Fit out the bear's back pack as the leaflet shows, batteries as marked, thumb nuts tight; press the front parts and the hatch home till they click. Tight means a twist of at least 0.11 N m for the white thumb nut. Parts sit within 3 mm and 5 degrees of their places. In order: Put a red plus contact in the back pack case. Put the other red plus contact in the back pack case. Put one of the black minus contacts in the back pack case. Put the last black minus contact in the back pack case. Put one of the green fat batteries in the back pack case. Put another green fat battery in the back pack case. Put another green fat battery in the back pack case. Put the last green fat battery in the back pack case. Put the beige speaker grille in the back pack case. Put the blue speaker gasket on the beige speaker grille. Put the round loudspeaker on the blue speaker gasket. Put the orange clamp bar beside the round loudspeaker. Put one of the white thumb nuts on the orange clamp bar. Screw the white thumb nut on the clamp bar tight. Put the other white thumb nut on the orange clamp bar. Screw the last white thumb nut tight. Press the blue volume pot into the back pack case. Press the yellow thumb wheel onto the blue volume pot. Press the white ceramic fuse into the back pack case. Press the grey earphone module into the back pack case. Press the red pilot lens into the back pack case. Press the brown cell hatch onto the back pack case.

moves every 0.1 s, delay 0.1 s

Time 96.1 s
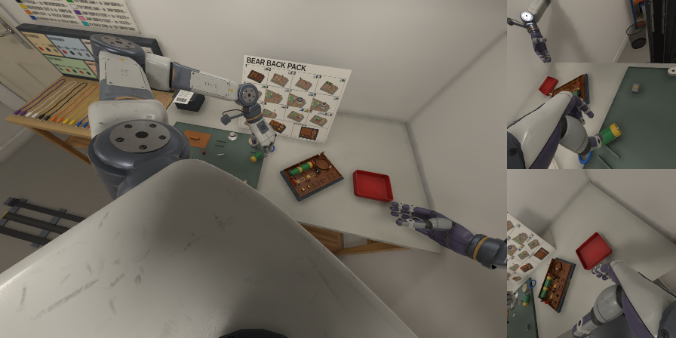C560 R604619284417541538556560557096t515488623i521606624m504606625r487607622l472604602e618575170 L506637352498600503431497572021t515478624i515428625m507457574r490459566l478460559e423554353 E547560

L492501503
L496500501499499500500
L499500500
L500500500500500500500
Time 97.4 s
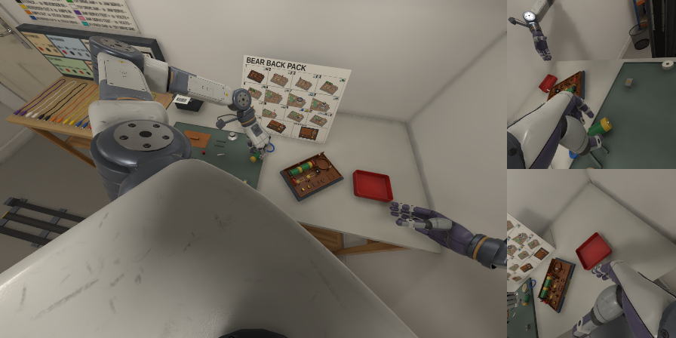C560 R604619284417541538555560557096t515488623i521606624m504606625r487607622l472604602e617575170 L503644353501600500430500571021t515478624i515428625m507457574r490459566l478460559e421554352 E547560

L500511500
L500507500
L500504500
hold
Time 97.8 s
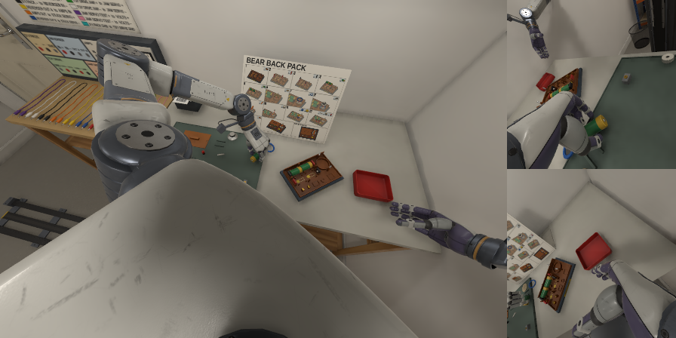C560 R604619284417541538555560557096t515488623i521606624m504606625r487607622l472604602e617575170 L503649353501600500430500571021t515478624i515428625m507457574r490459566l478460559e423556353 E547560

hold
L500500500
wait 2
Lt500495500i500504500
hold
Li500504500
Lt500496500i500504500
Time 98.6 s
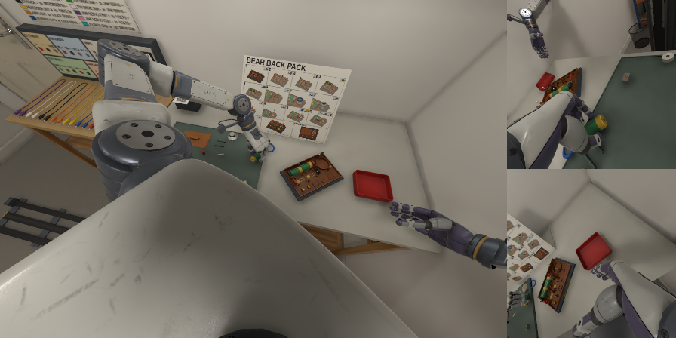C560 R604619284417541538555560557096t515488623i521606624m504606625r487607622l472604602e617575170 L503649354501600500430500571016t515475624i515431625m507457574r490459566l478460559e423556353 E547560

Li500504500
Lt500497500i500504500
Li500502500
Lt500491497i501509497m500500498r500500499l501500499
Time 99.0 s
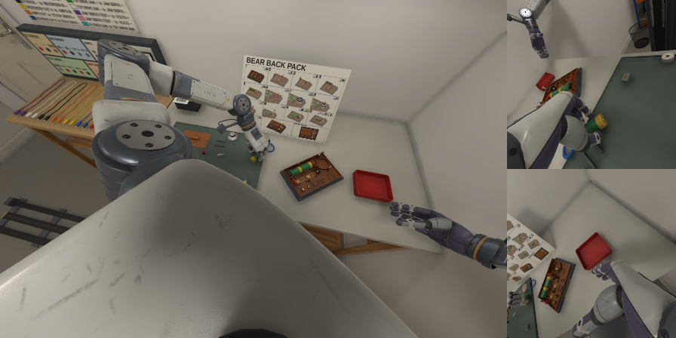C560 R604619284417541538555560557096t515488623i521606624m504606625r487607622l472604602e617575170 L503649354501600500430500571012t515472624i515434625m507457574r490459566l478460559e423556353 E547560

Lt501483495i502516495m500500497r500500497l501500497
Lt502481494i503518494m500500497
Lt502481494i503518494m500500497r500500497l500500497
Lm500500497r500500497
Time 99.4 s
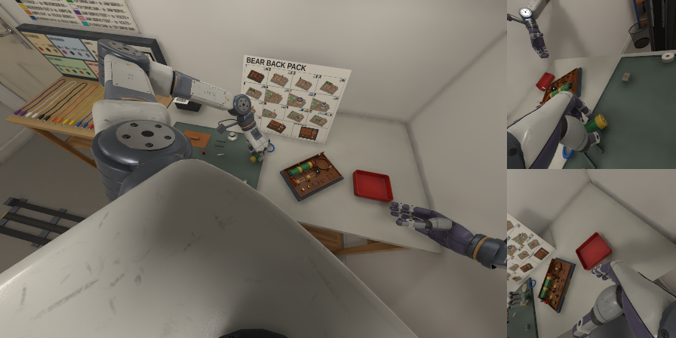C560 R604619284417541538555560557096t515488623i521606624m504606625r487607622l472604602e617575170 L503649354501600500430500571010t515471624i515436625m507457572r490459563l479460557e423556353 E547560

Lm500500497l500500498
Lm500500497r500500497l501499498
hold
L500499500m500500497r500499497l500499498
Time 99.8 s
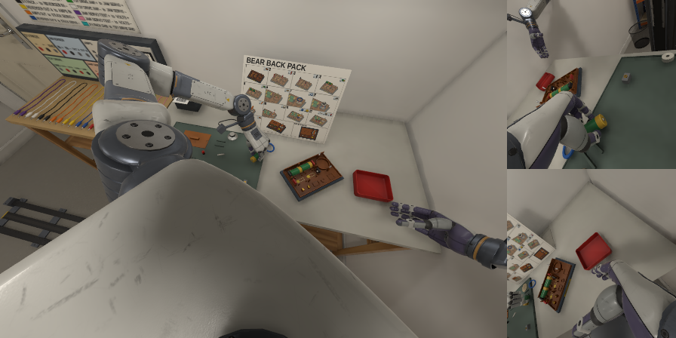C560 R604619284417541538555560557096t515488623i521606624m504606625r487607622l472604602e617575170 L503649354501600500430500571009t515471624i515436625m507457567r490459559l479460554e423556353 E547560

L500493500
L502487499m500500497l500499498
L510482494502502502500m500499498r499499499
L519479487503504503500e510496506
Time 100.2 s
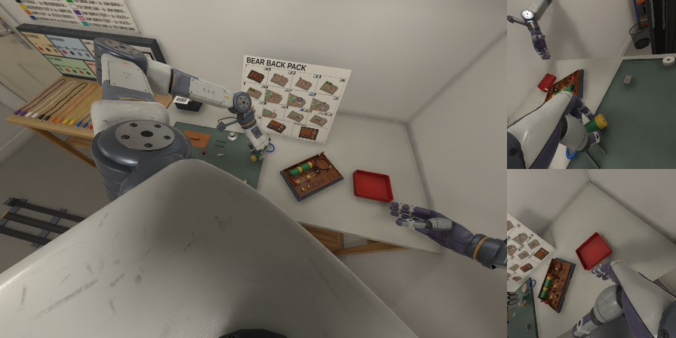C560 R604619284417541538555560557096t515488623i521606624m504606625r487607622l472604602e617575170 L503645353501600501430500571009t515471624i515436625m507457564r490459557l479459552e422556353 E547560

L533481479504507504500e524498513
L543485472505509505500e538503518
L551488468507510506500
L552489466507510506500m500499499r500499499
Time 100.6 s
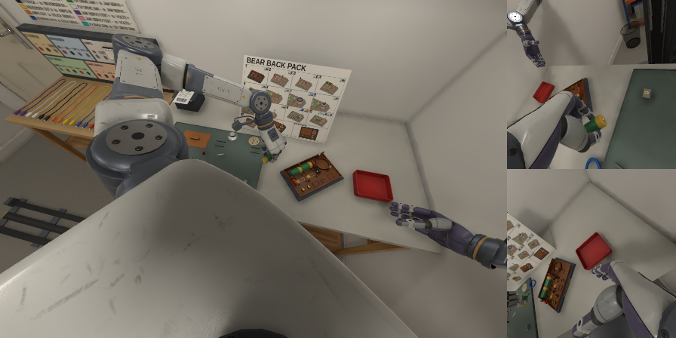C560 R604619284417541538555561557096t515488623i521606624m504606625r487607622l472604602e618575170 L517638344495600507438491578010t515470624i515436625m507456563r490458557l479458551e431555357 E547560

L553489466507510505500
L551490467507510505500
L546494470507509504500
L539501474506508503500
